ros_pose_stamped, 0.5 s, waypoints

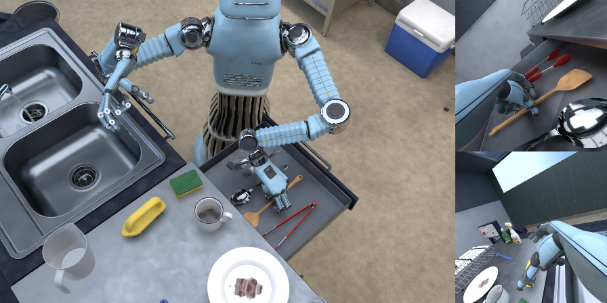R 515 -306 401, 51 71 -49, 82 -58 0, 108, tips 16 23 126, 26 155 127, 7 155 127, -9 63 72, -21 60 62. L 569 136 17, 1 -4 -100, -67 -74 2, 32, tips 16 -64 127, 25 -113 127, 6 -113 127, -9 -63 71, -20 -61 62. Camera 1256 -2 1430, -53 -2 -85, -8 100 3
right_pose: {position: {x: 0.5149, y: -0.3058, z: 0.4009}, orientation: {x: -0.766, y: -0.397, z: -0.450, w: 0.231}}
right_gripper: {position: 0.1080}
right_thumb: {thumb_x: 0.0161, thumb_y: 0.0229, thumb_z: 0.1264}
right_index: {index_x: 0.0258, index_y: 0.1552, index_z: 0.1273}
right_middle: {middle_x: 0.0065, middle_y: 0.1551, middle_z: 0.1273}
right_ring: {ring_x: -0.0092, ring_y: 0.0626, ring_z: 0.0723}
right_little: {little_x: -0.0205, little_y: 0.0603, little_z: 0.0623}
left_pose: {position: {x: 0.5686, y: 0.1357, z: 0.0168}, orientation: {x: 0.932, y: -0.362, z: 0.012, w: 0.015}}
left_gripper: {position: 0.0325}
left_thumb: {thumb_x: 0.0162, thumb_y: -0.0643, thumb_z: 0.1267}
left_index: {index_x: 0.0255, index_y: -0.1131, index_z: 0.1271}
left_middle: {middle_x: 0.0064, middle_y: -0.1135, middle_z: 0.1270}
left_ring: {ring_x: -0.0090, ring_y: -0.0628, ring_z: 0.0715}
left_little: {little_x: -0.0203, little_y: -0.0609, little_z: 0.0623}

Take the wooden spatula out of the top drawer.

right_pose: {position: {x: 0.5144, y: -0.3052, z: 0.4012}, orientation: {x: -0.766, y: -0.397, z: -0.450, w: 0.230}}
right_thumb: {thumb_x: 0.0161, thumb_y: 0.0228, thumb_z: 0.1263}
right_index: {index_x: 0.0259, index_y: 0.1553, index_z: 0.1273}
right_ring: {ring_x: -0.0093, ring_y: 0.0624, ring_z: 0.0723}
right_little: {little_x: -0.0204, little_y: 0.0601, little_z: 0.0627}
left_pose: {position: {x: 0.5686, y: 0.1355, z: 0.0135}, orientation: {x: 0.932, y: -0.362, z: 0.013, w: 0.015}}
left_gripper: {position: 0.0333}
left_thumb: {thumb_x: 0.0162, thumb_y: -0.0645, thumb_z: 0.1265}
left_index: {index_x: 0.0255, index_y: -0.1139, index_z: 0.1278}
left_middle: {middle_x: 0.0074, middle_y: -0.1142, middle_z: 0.1275}
left_ring: {ring_x: -0.0091, ring_y: -0.0628, ring_z: 0.0712}
left_little: {little_x: -0.0197, little_y: -0.0609, little_z: 0.0626}
